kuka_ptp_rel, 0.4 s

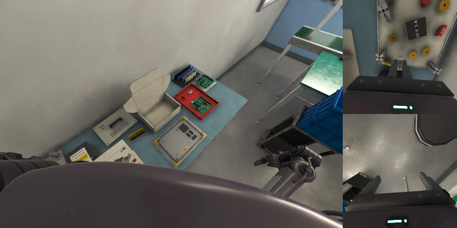R joints -3 -5 48 101 -12 -95 -36, 317 -467 49, 0 0 -100, 0 100 0, 110. L joints 102 131 -130 92 -59 -9 17, 98 605 63, 0 1 -100, 57 82 0, 12. Torso joints 845. Base. Head 10 58. Camera 120 14 741, 52 9 -85, 17 -99 0

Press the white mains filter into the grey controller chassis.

R: PTP_REL {A1 -0.04, A2 0.02, A3 -0.17, A4 0.12, A5 0.01, A6 -0.10, A7 0.16}
L: PTP_REL {A1 -7.93, A2 -1.51, A3 14.38, A4 13.57, A5 -9.63, A6 1.12, A7 13.86}
L: GRIP(0.0)
